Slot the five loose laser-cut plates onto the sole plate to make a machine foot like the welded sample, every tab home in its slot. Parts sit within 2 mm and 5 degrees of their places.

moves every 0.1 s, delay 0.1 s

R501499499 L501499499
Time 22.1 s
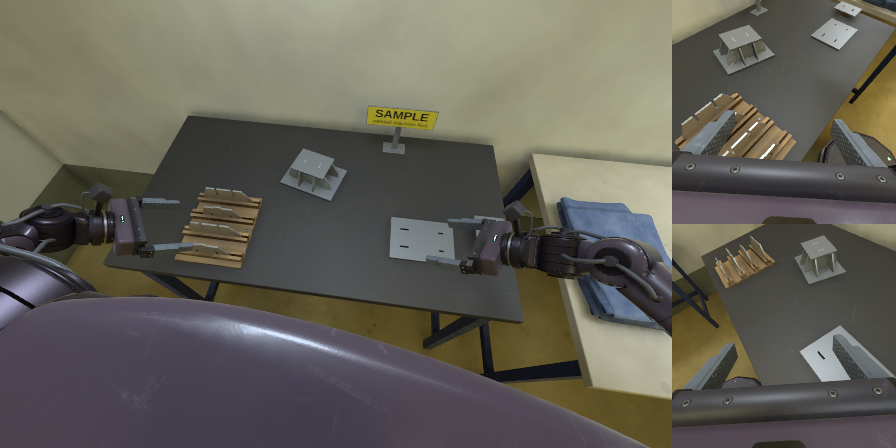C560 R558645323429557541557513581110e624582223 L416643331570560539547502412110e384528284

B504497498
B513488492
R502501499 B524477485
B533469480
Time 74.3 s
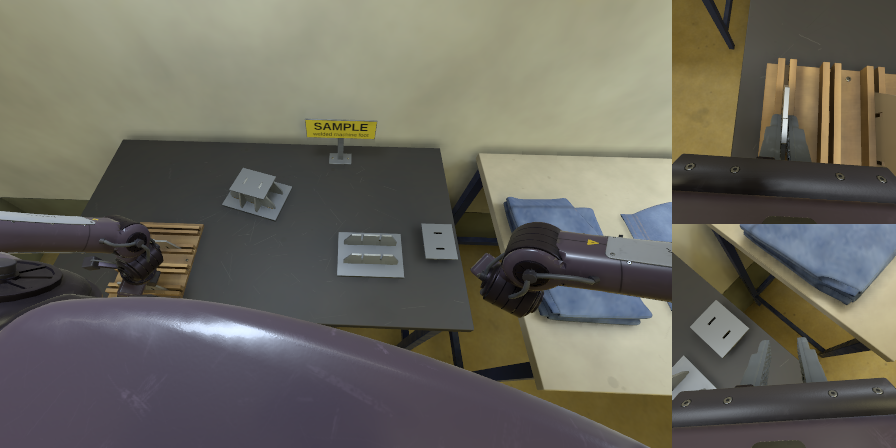C560 R591654305541582539568500427030e620551259 L368690310446584502504500600005e382563282

hold
L501497499
L501491499
L500484499
L500479499
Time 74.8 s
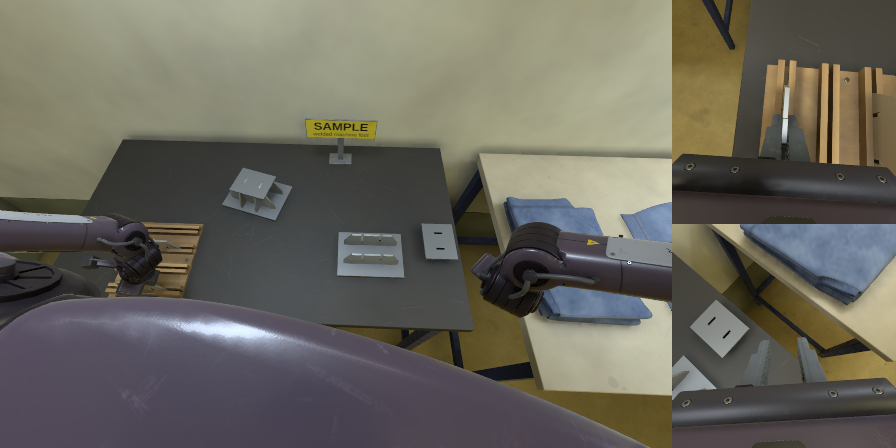C560 R591654305541582539568500427030e620551259 L368687310446584502504500600005e381560281

L501476498
L501478498
L501483499
L501490500
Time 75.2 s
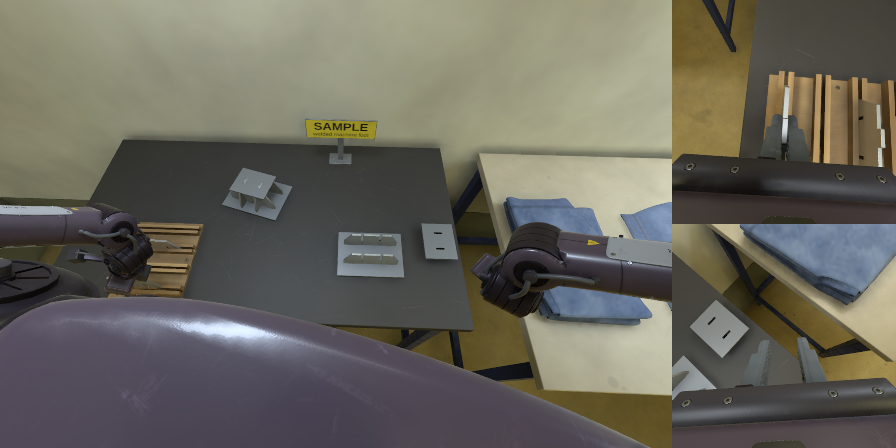C560 R591654305541582539568500427030e620551259 L368678310446584502504500600005e379555278

hold
hold
L501487499
L503475500
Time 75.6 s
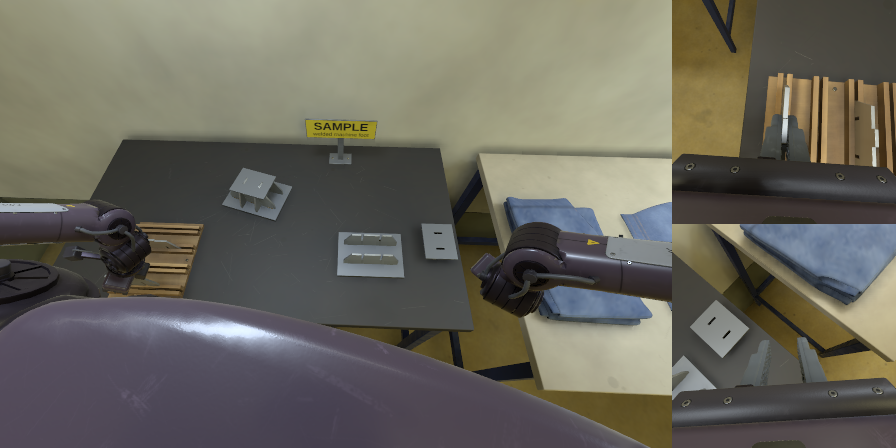C560 R591654305541582539568500427030e621551259 L368676310446584502504500600005e379553276

L513469507500503500500
L525471516500506500500
L535481525500509501500
L542492530500511501500
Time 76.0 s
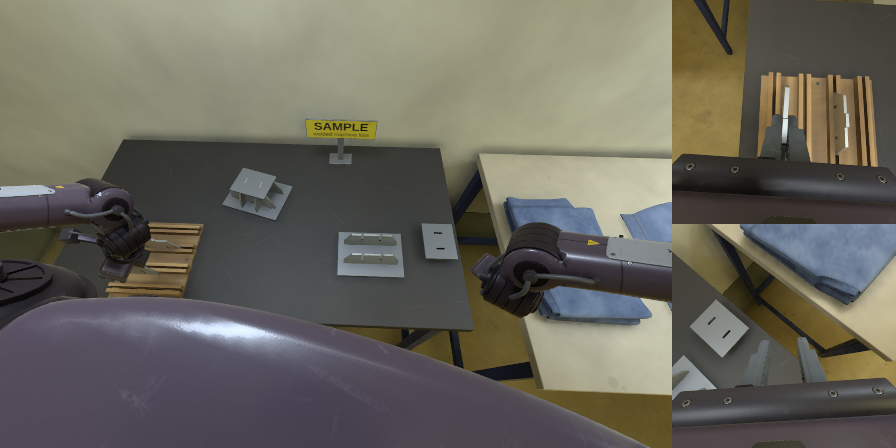C560 R591654306542582539568500427030e621551260 L378664318446584506512500599005e378551276

L545497530500512500500
L546498529500513500500
L547498527500513500500
L548498525501512500500
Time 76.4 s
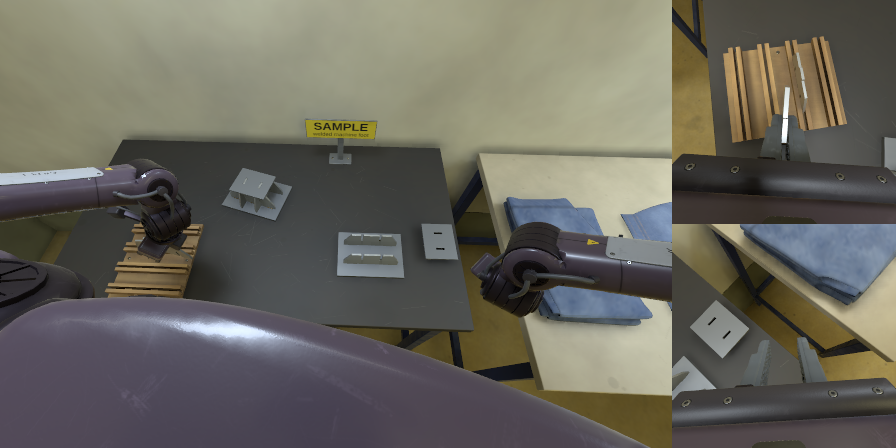C560 R591654305541582539568500427030e620551259 L398664331448584516531501595005e383560286

L549498523501513500500e522518528
L550498523500514500500e523516528
L550498522500513500500
L551498519500513500500
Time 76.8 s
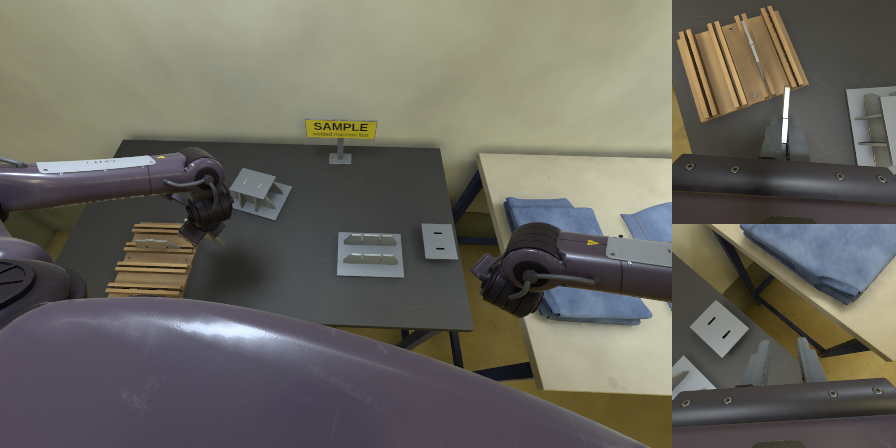C560 R591654305541582539568500427030e620551259 L419664341453584526550501587005e393568297

L552498517501514500500e529513525
L553498515501514500500e532505528
L554498513500514500500e536497531
L554498511500515500500e539492530
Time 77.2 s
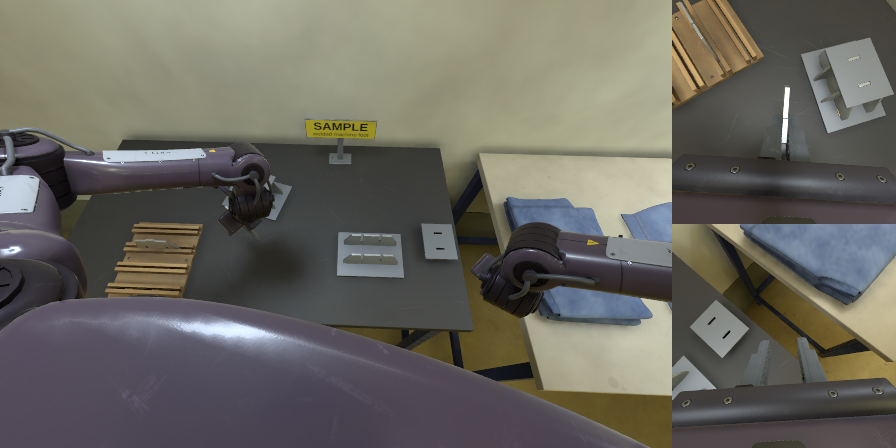C560 R591654305541582539568500427030e620551259 L442664349459584536567500574005e407571309

L554497509500515500500e541489528
L555497507500515499500e541491523
L555497504500515500500e538499517
L554498501500515500500e536504512
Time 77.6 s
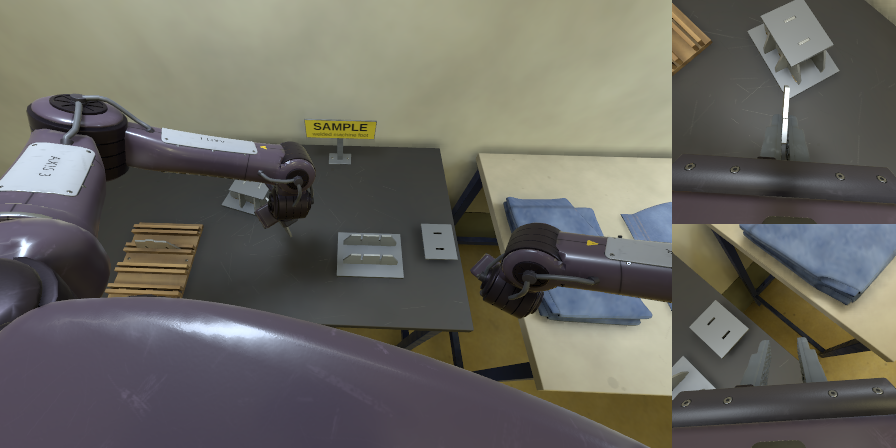C560 R590655305541582539568500427030e620551259 L466663353469584545582501557005e423568319

L554498499500515499500e535503509
L554498497501515499500
L555498494501515500500
L555498491500515500500
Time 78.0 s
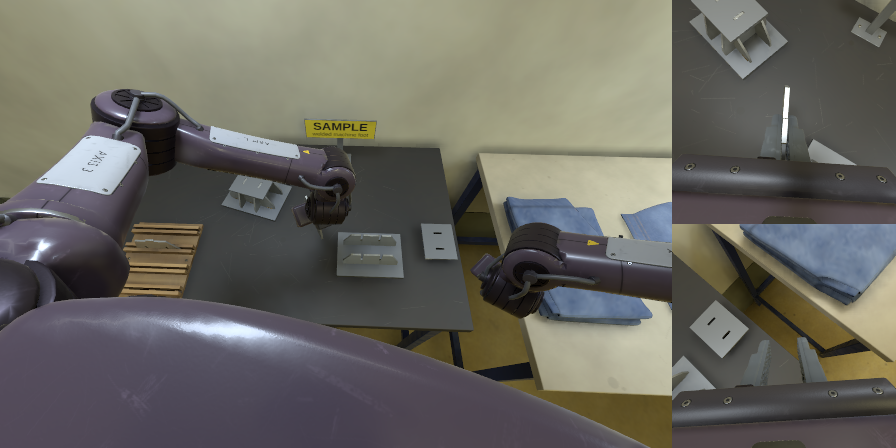C560 R590654305541582539568500427030e620551259 L490663352480584551593500536005e439570323

L554497489500515500500
L553498486500515500500
L552498483500515499500
L550499482500514499500
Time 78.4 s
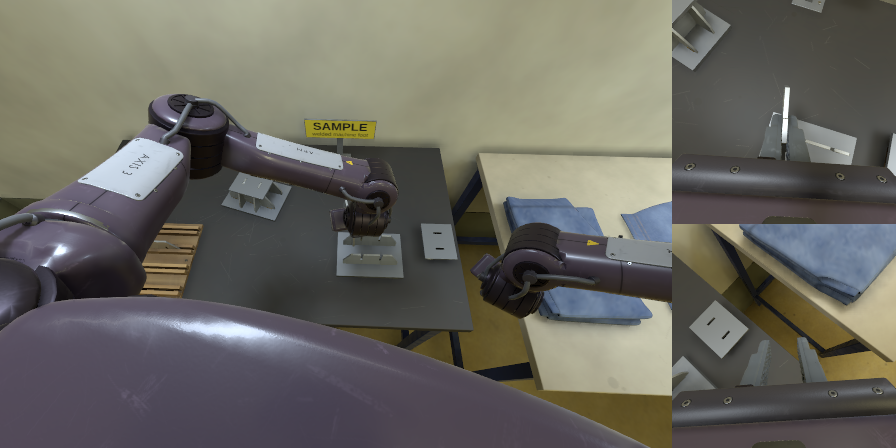C560 R590655305541582539568500427030e619551259 L514663347492584554599500514005e453572322

L546503482500513500500e533501495
L540508482500512500500
L525514488500507499500e516510493
L508520494500503499500e506513494
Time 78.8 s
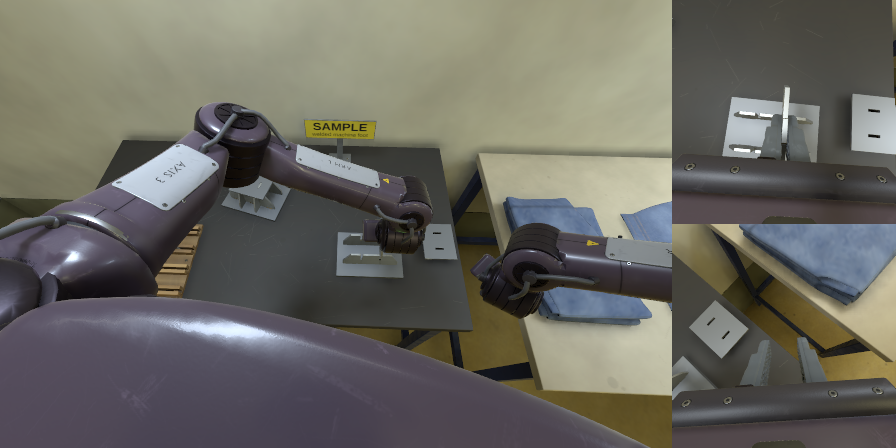C560 R590655305541582539568501427030e619551259 L531667341501584554600501498005e465574320

L499516499
L498509500
L498503499
hold
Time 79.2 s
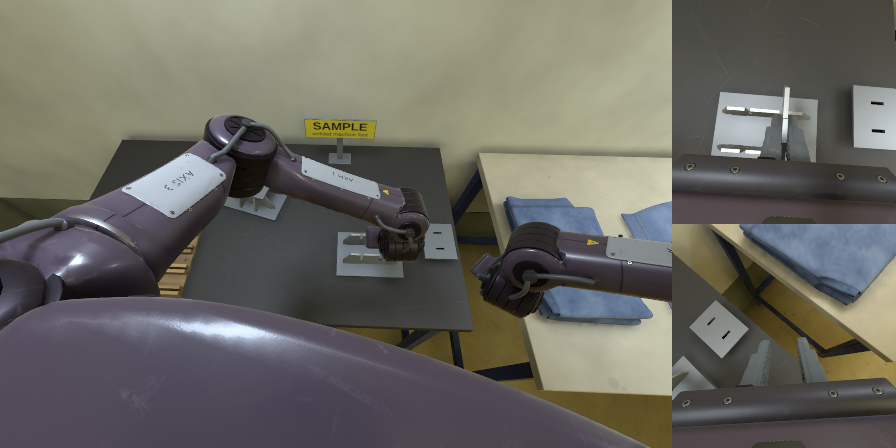C560 R590654305541582539568500427030e619551259 L532672341502584554600500497005e466576319

hold
hold
hold
hold
L497499500
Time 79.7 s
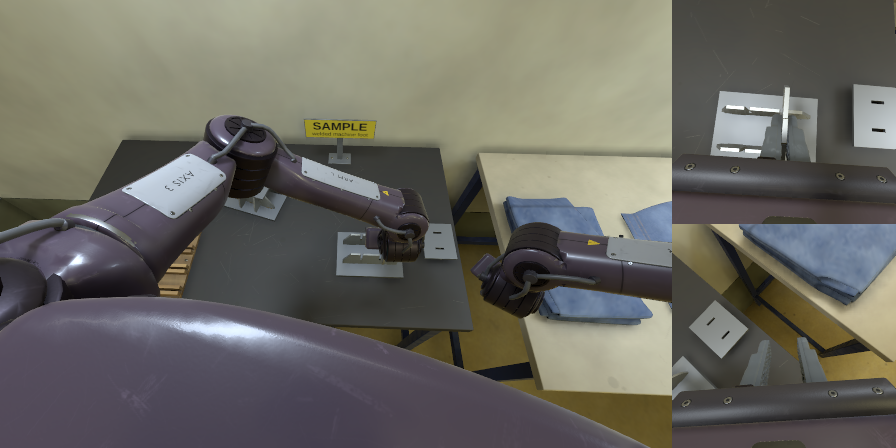C560 R590654305541582539568501427030e619551259 L532672341502584554600500497005e466576319

L497499500
hold
L498498499
hold
hold
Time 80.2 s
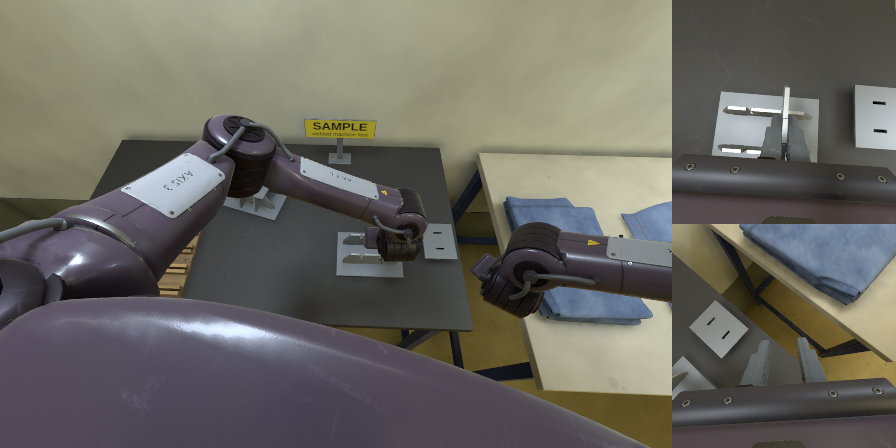C560 R590654305541582539568501427030e619551259 L531672341502584554600500497005e465576319

L499501499
L499504498
L499504498
L499503499
L499504499
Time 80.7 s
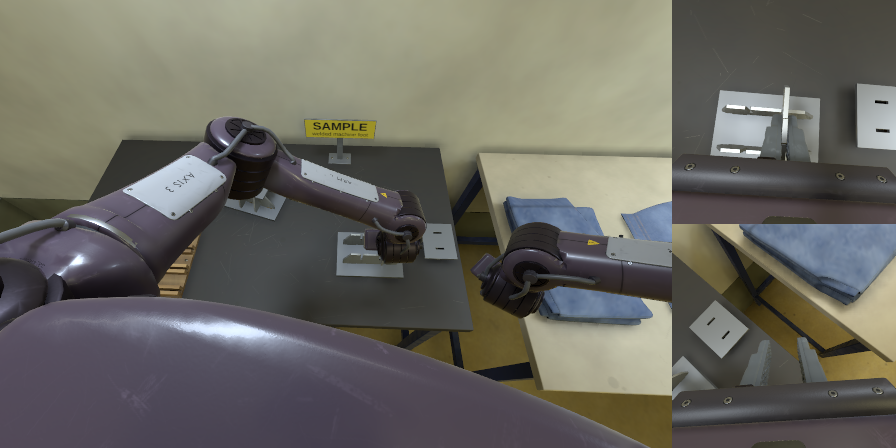C560 R590654305541582539568501427030e619551259 L531674341502584554600500497005e466577318

L498506498
L498508498
L498510499
L498510500
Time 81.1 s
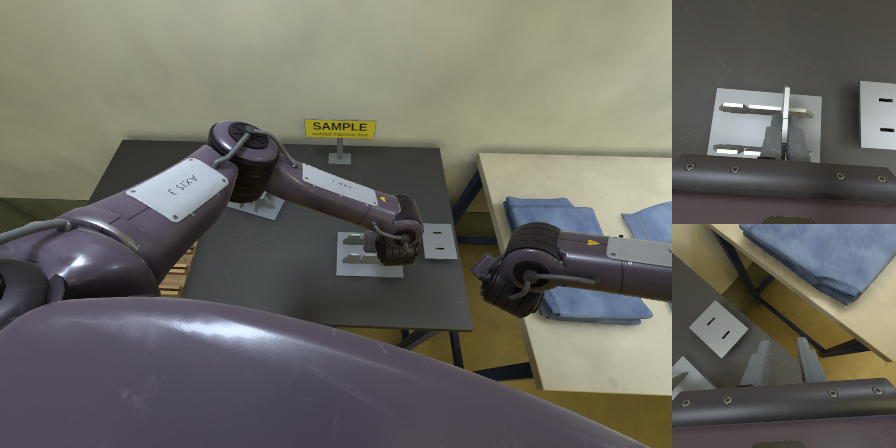C560 R590654305541582539568501427030e619551259 L531678341502584554600500497005e466579317

L498509499
L499508499
L499507499
L499508499
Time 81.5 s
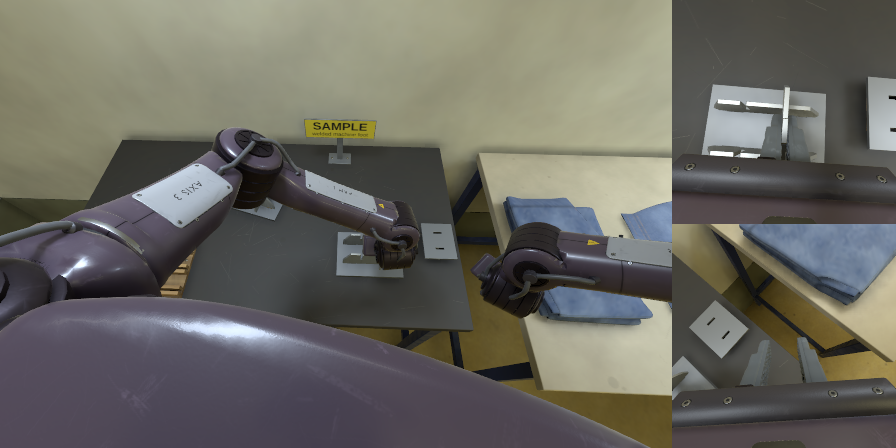C560 R590654305541582539568501427030e619551259 L531683341502584554600500497005e467581316

L498510499
L498510499
L498510499
L498507499
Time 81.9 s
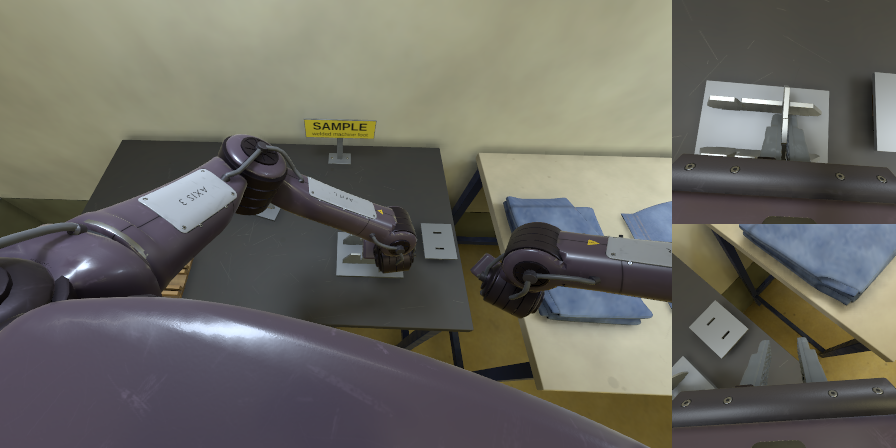C560 R590654305541582539568501427030e619551259 L531688341502584554600500497005e469583315

L498504499500500500500
L498502499
hold
hold
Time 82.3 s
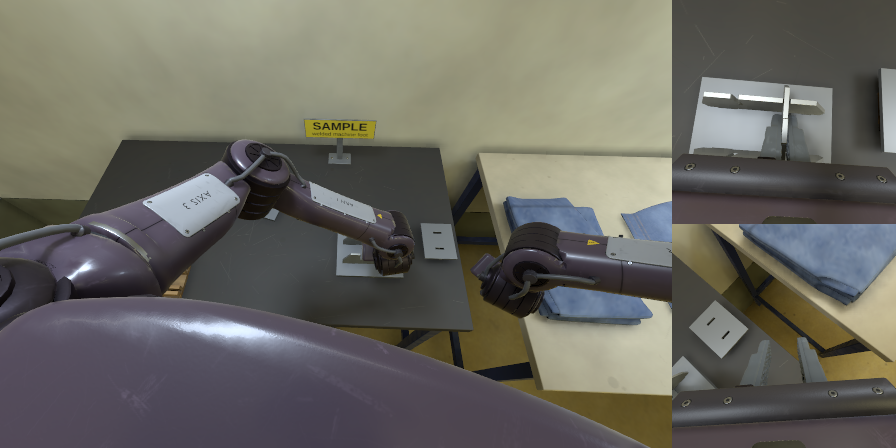C560 R590654305541582539568501427030e619551259 L531690341502584554600500497005e469584314

L498500499500500500525
hold
hold
L499500499
hold
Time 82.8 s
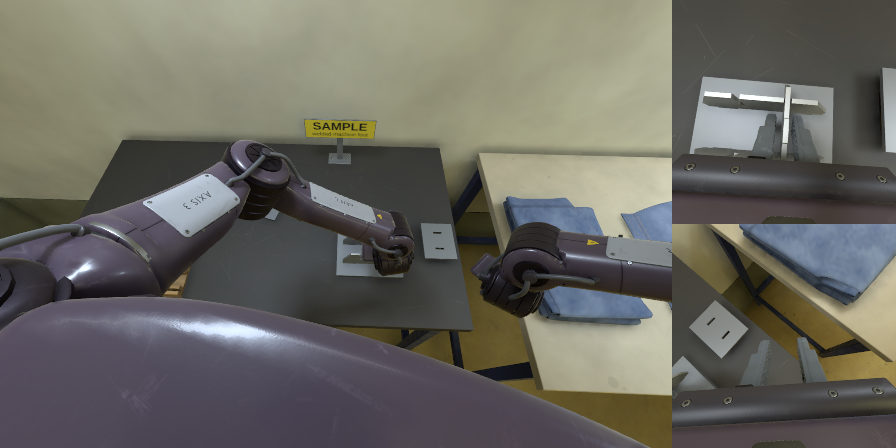C560 R590654305541582539568500427030e619551259 L531690341501584554600500497030e469584314

hold
L499493496
L499484491
L498472490
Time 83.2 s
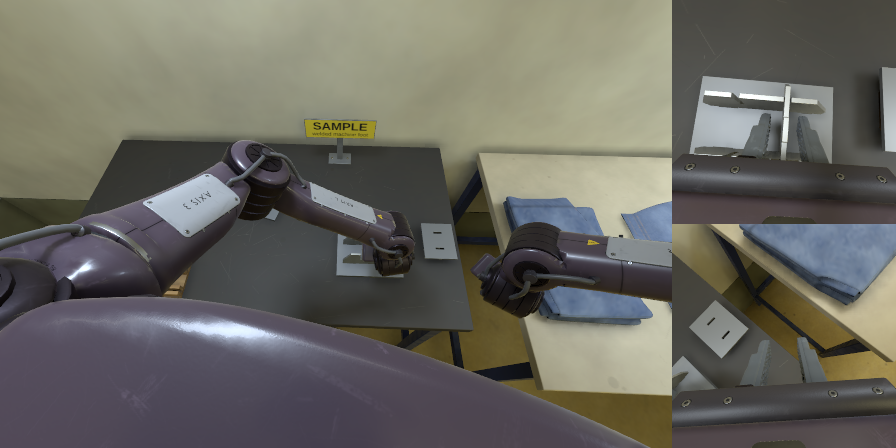C560 R590654305541582539568501427030e619551259 L531688340502584554600500497030e468583315

L497461493500499500500
L488461503500496500500
L473469516500492500500e480486511
L461481525500488500500e475488510
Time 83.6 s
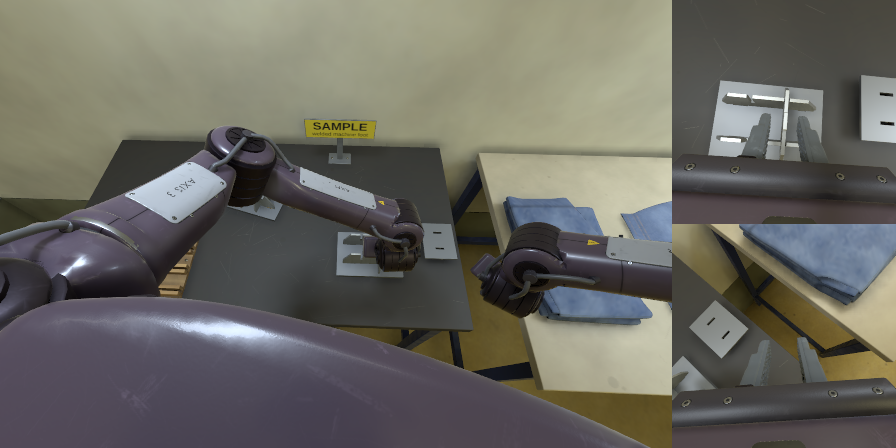C560 R590654305541582539568501427030e619551259 L528673339500584554600500501030e461578320

L454492528500486500500e472492507
L451498527500485501500
L451499525500485501500
L450499522500485500500
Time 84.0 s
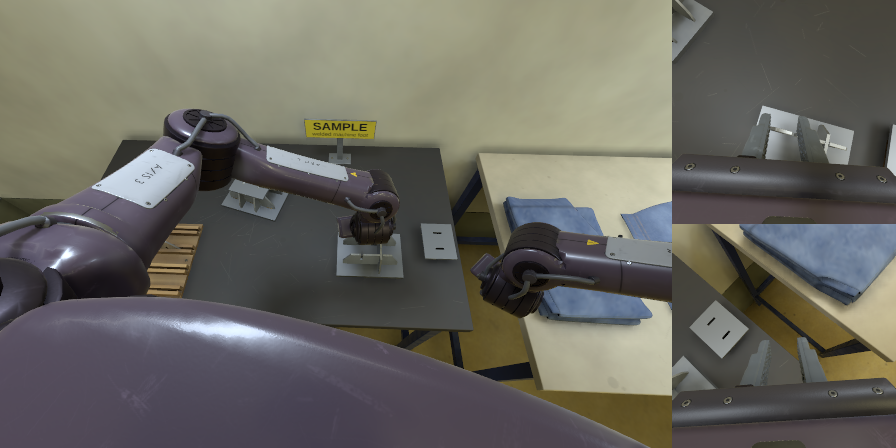C560 R590655305541582539568500427030e620551259 L508670351488584553598500522030e449575321

L449498520501485500500
L448498518501485500500
L447499515500484500500
L446499512500484500500
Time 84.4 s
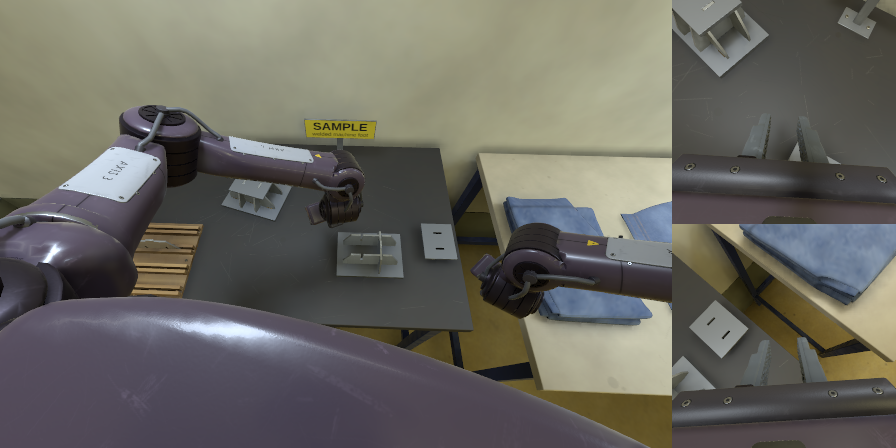C560 R590655305541582539568501427030e620551259 L486669360476584549590500544030e435574321

L446499509500484501500e476494497
L446499506500484501500e477494496
L446498504501484500500e476494494
L446498501500484500500e475495492
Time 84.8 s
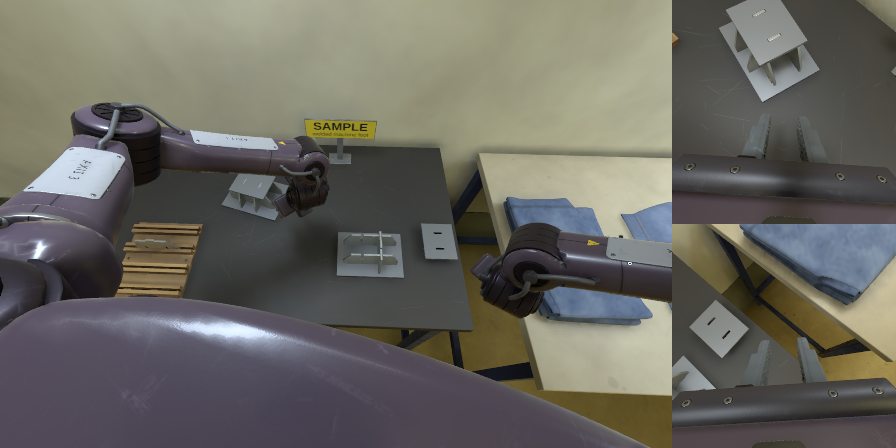C560 R590654305541582539568500427030e620551259 L462669364464584542576500565030e423571318

L445498498500484500500
L445499495500484500500
L446499492500484501500
L447498490500484501500
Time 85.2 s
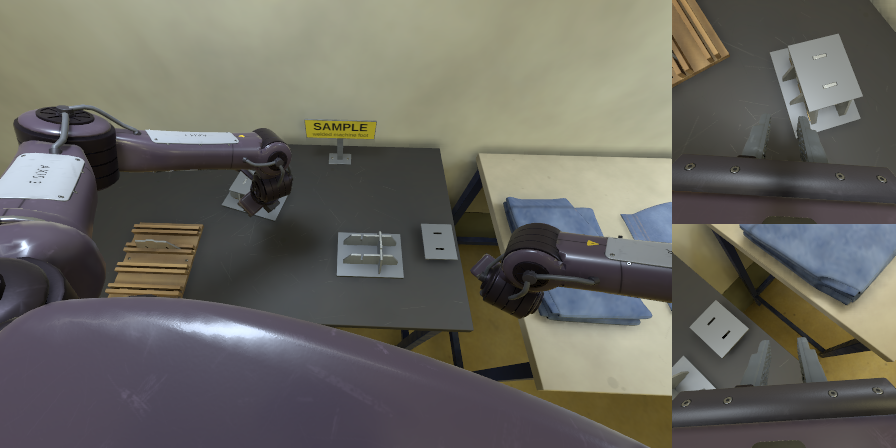C560 R591655305541582539568500427030e620551259 L438669363455584532558500582030e411569313

L448498487500485500500
L448499485500485500500
L448499483500485501500
L449498480500486501500
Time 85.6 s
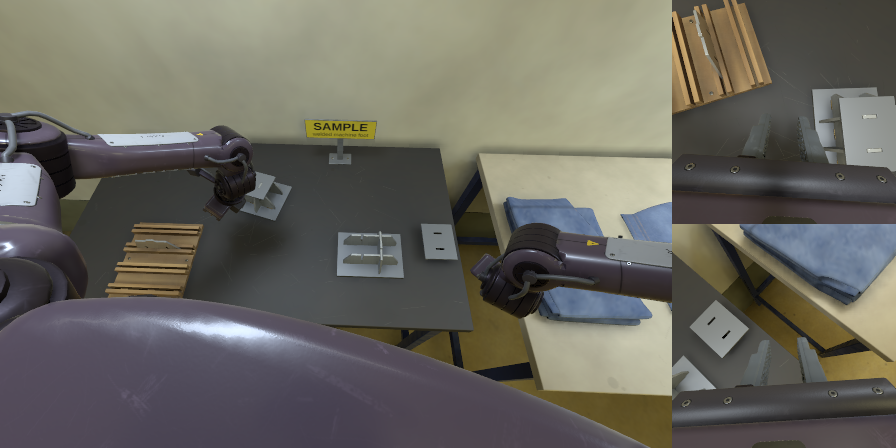C560 R591655305541582539568500427030e620551259 L415669357449584520537500593030e400567306

L450498478500486500500
L452499476500486500500
L453499475501486500500
L457503477500488500500
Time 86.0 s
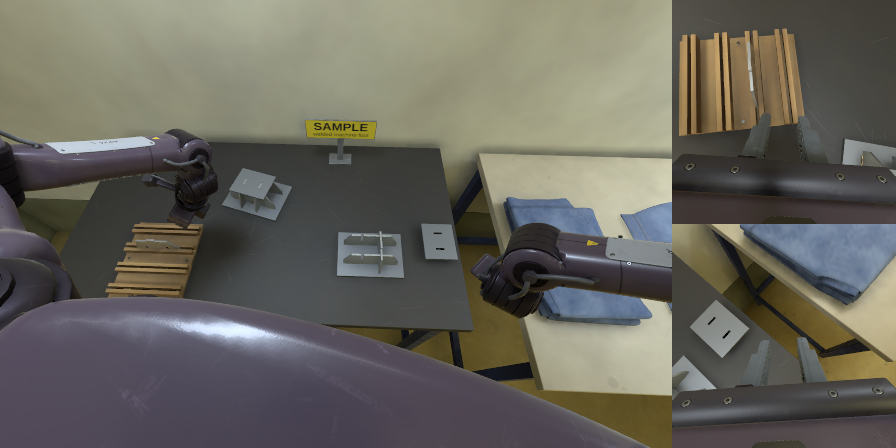C560 R591655305541582539568500427030e620551259 L393669348445583509516500599030e391563297

L464510481500491500500
L474515487500494501500e499501499
L485515494
L494511498
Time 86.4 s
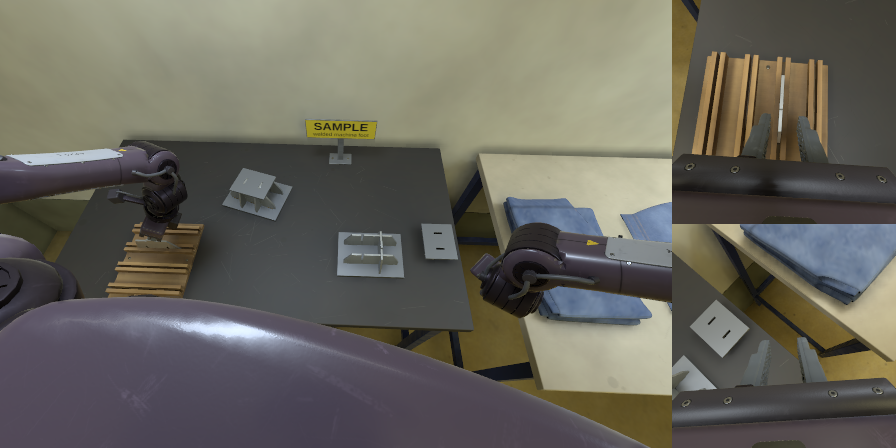C560 R591654305541582539568500427030e621551259 L378674341444583502504500600030e390563295

L498505498500500500500
hold
L501498498
hold
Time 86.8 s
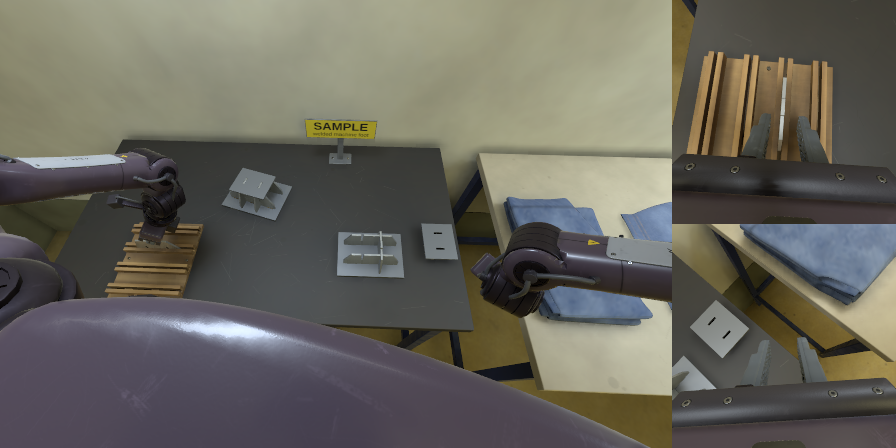C560 R591654305541582539568500427030e620551259 L377676341444583502504500600030e390563295

L498503499
L493511499
L488518499
L486522499
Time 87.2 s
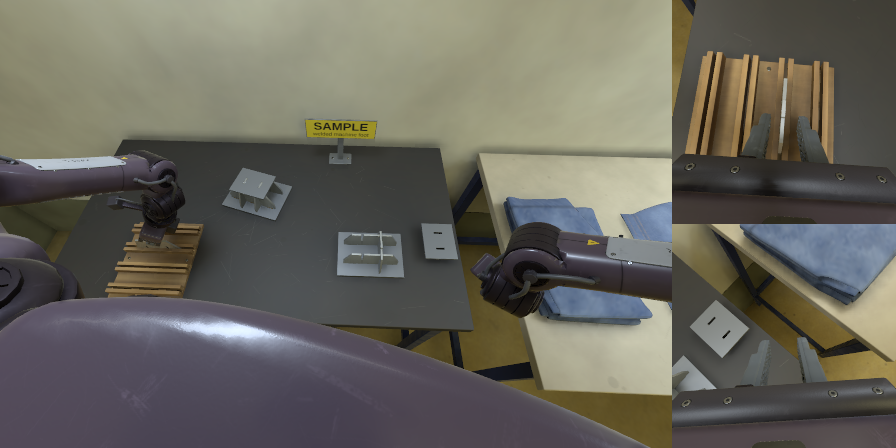C560 R591654305541582539568500427030e620551259 L375680341444583502503500600030e391566296

L486521499
L488518499
L492511498
L498504498
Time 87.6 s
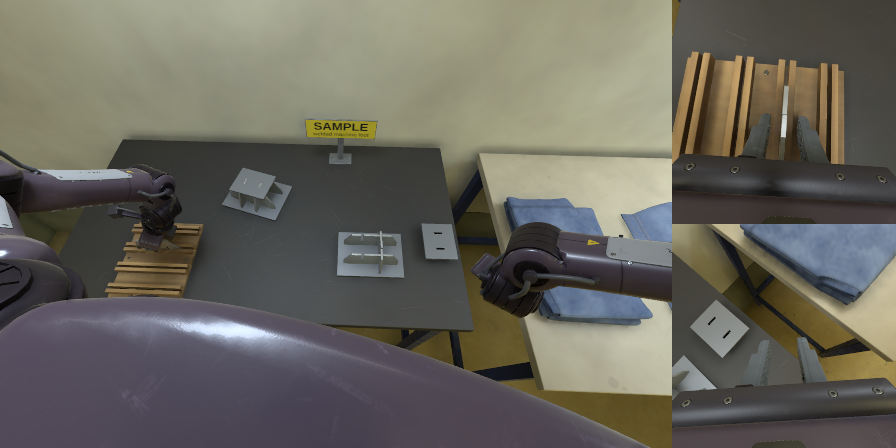C560 R591654305541582539568500427030e620551259 L369689341444583502503500600030e394570297

hold
hold
L500498499500500500470
hold
hold
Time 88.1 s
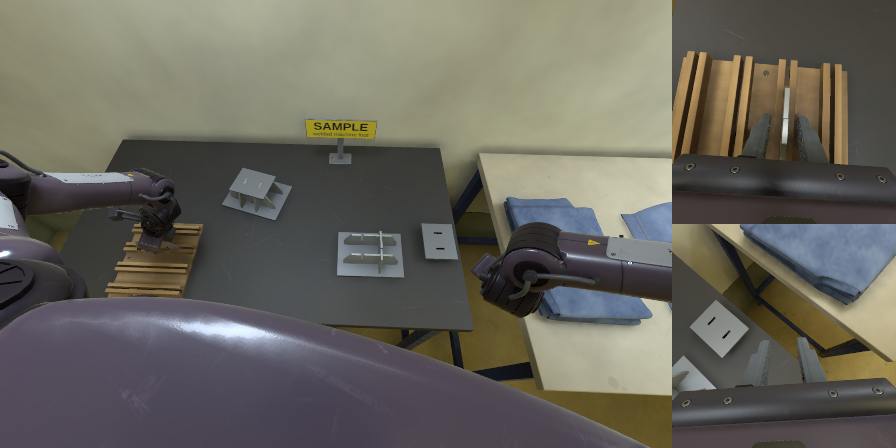C560 R591654305541582539568500427030e620551259 L368690341444583502504500600030e393570297

hold
hold
hold
hold
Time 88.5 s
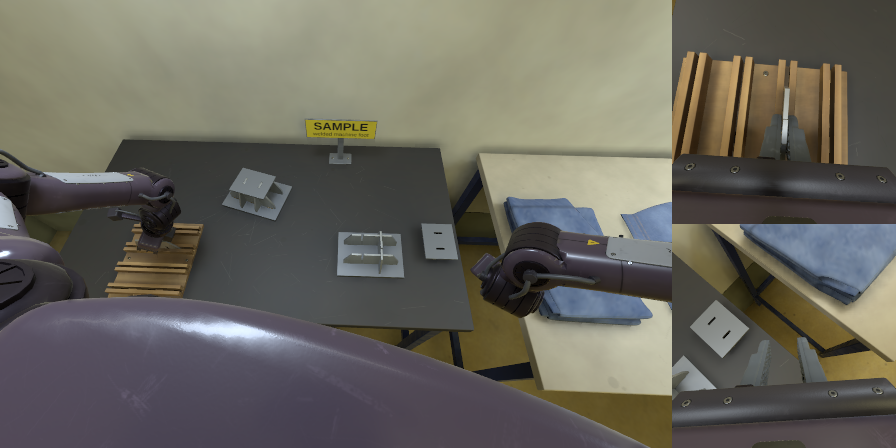C560 R591654305541582539568500427030e620551259 L368690341444583502503500600005e394570297

hold
L501495499
L501488499
L501480498
L501476498
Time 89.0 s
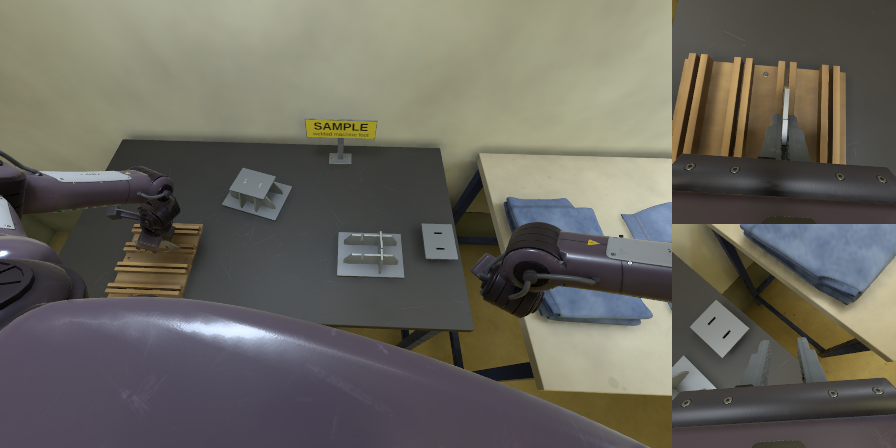C560 R591654305541582539568500427030e620551259 L369686341445583502504500600005e391567295

L500477498
L500480499
L501485500
hold
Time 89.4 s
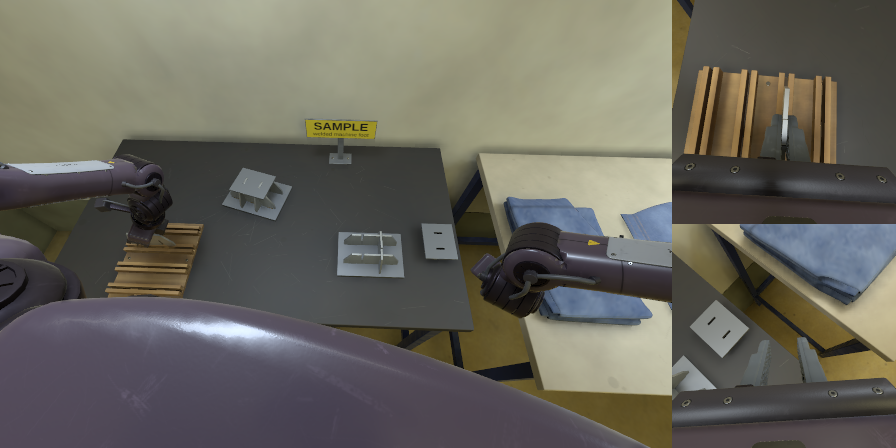C560 R591654305541582539568500427030e620551259 L369678341445583502504500600005e388563293

hold
hold
hold
L501498497
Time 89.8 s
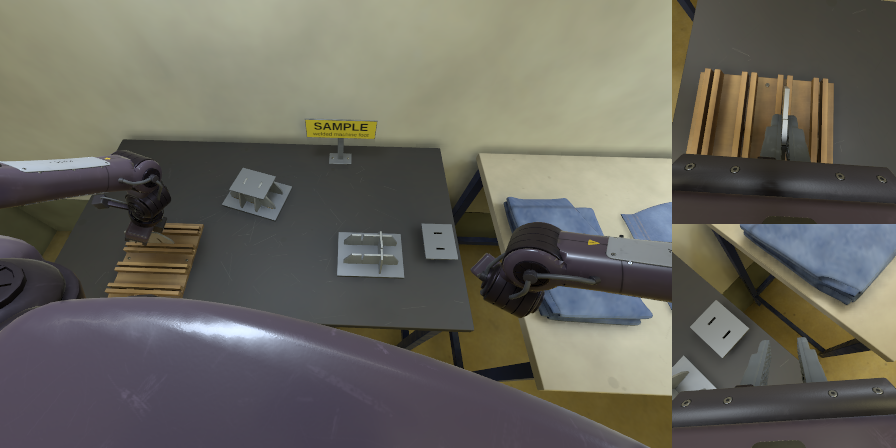C560 R591654305541582539568500427030e620551259 L369677341445583502504500600005e388563292

L502498497
L503498497
hold
hold
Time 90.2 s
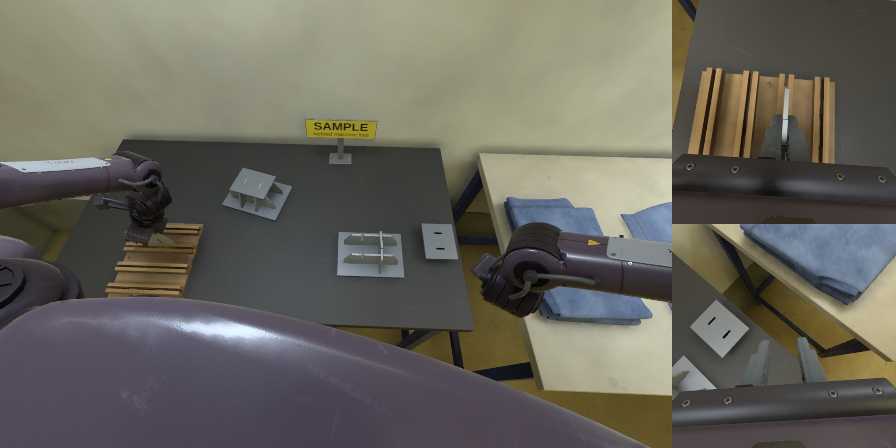C560 R591654305541582539568500427030e620551259 L369677340445583502504500600005e388563292

L500496499
L501487499
L503476500
L513470507501503500500
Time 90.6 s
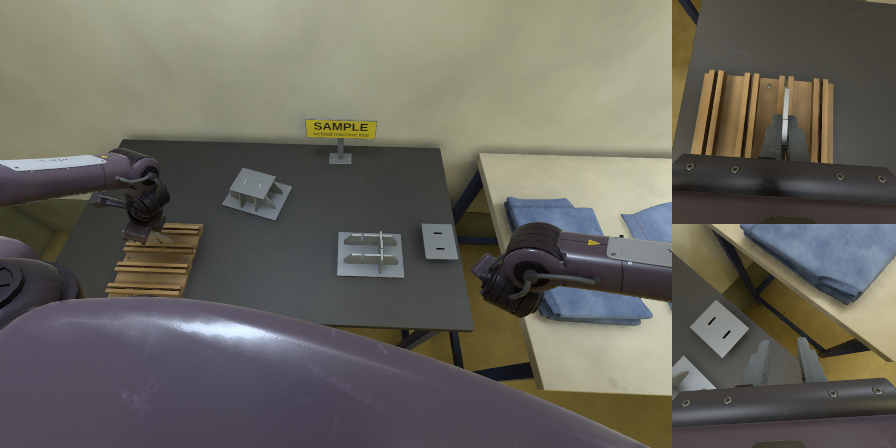C560 R591654305542582539568500427030e621551259 L370672340445583502504500600005e386560290

L524470514500507500500
L536480521500511500500
L544491525500513500500e513503519
L547497525500514501500
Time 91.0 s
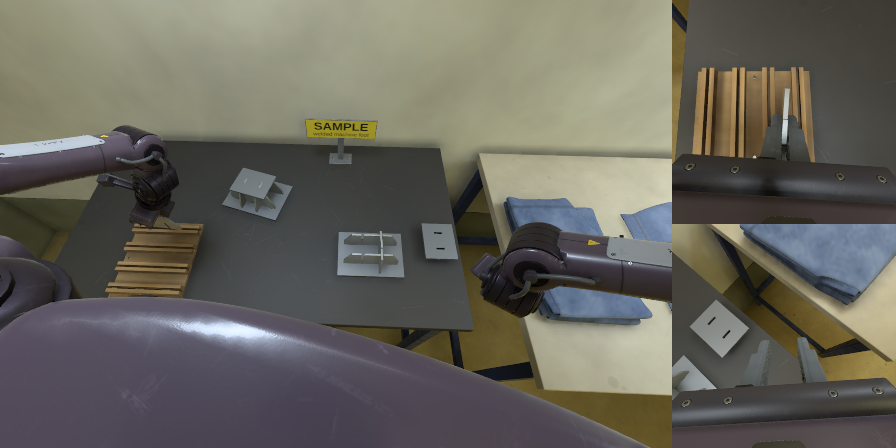C560 R591654305542582539568500427030e621551259 L384664350446583510519500598005e388559294

L549497524500515501500
L550498520500515500500
L550498518501515500500
L551497516501516500500
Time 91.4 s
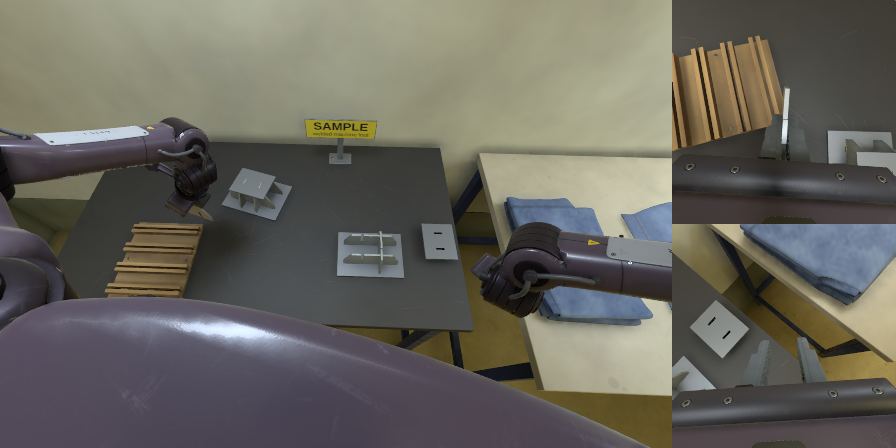C560 R591654305541582539568500427030e620551259 L405664359449583523541500591005e395562302

L553497514500516500500
L554498511500516500500e523504519
L554498508500516500500
L554498505500516499500
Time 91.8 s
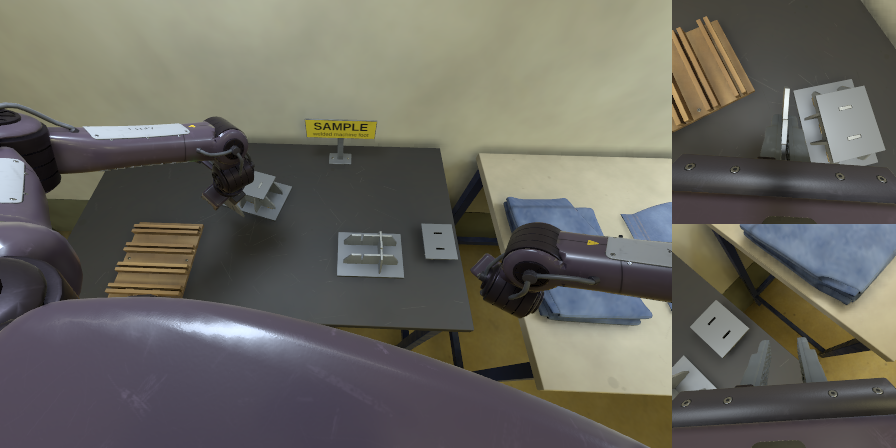C560 R591655305541582539568500427030e620551259 L428664365456583534562501578005e404565309

L554497502500516499500
L553497499500516500500
L553498496501516500500
L554498493501516500500e527504513
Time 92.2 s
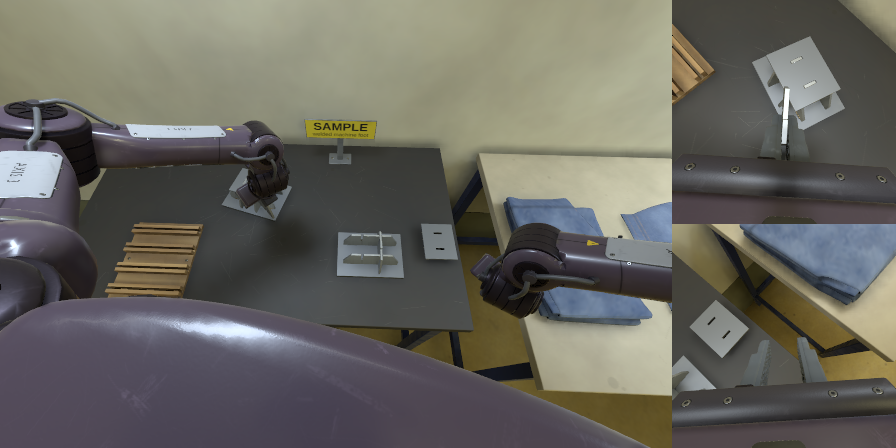C560 R591655305541582539568500427030e620551259 L452663366466583544579500561005e413568314

L554498491500515500500
L554498489500515500500
L552498485500515500500
L550498483500515500500
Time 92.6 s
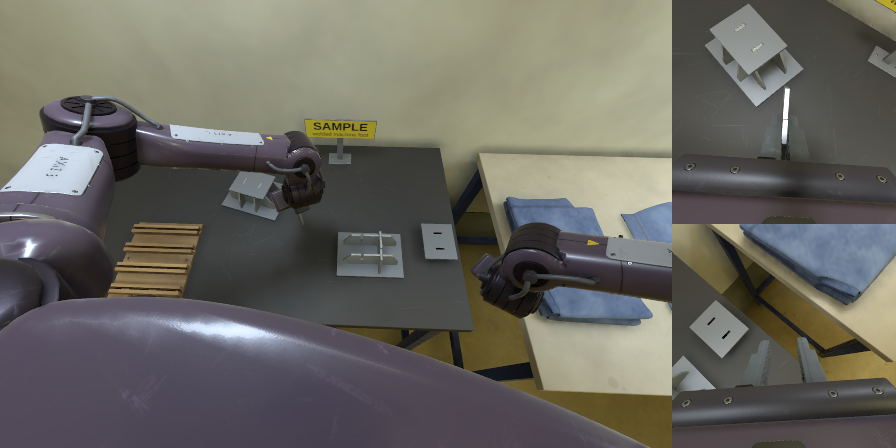C560 R590654305541582539568500427030e620551259 L476663362477583551591500540005e425570319

L550498481500515500500
L549498478500515500500e530503506
L549498476500515499500
L548498475500514499500
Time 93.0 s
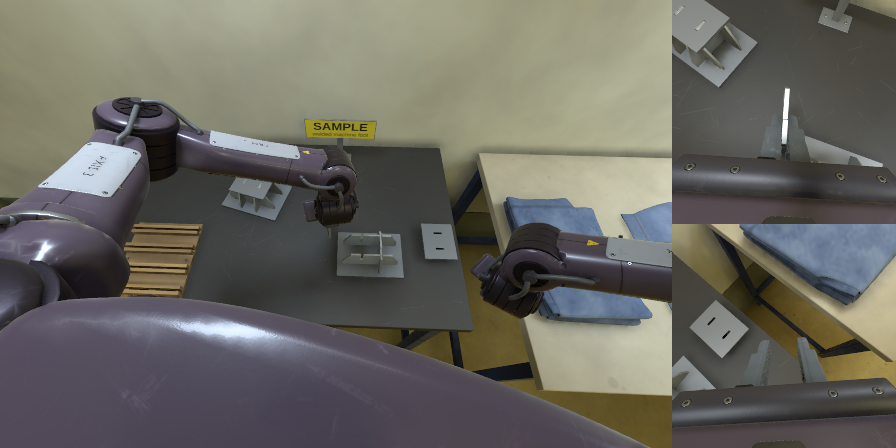C560 R590655305541582539568500427030e620551259 L498663353490583555598500518005e437572322

L546499474500513500500
L542503474500513500500
L536509476500511500500
L521516485500506500500
